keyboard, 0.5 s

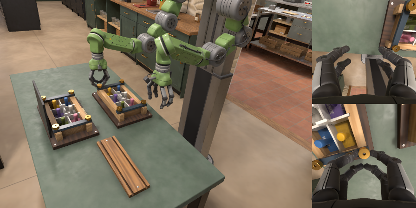R -266 609 1092, 0 100 -1, -94 0 -34, 23, tips 18 -19 147, 18 20 147, -18 7 143, -18 -8 143. L 60 530 834, 0 100 0, -60 0 80, 69, tips 18 43 147, 18 -43 146, -18 -42 146, -18 42 147. Base. Camera 697, 5 55 83, 100 -9 0

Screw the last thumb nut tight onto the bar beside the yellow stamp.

R> d3 r6 s14 q37 z13 thumb 0 -7 0 index 0 6 0 middle 0 17 3 ring 0 -15 3
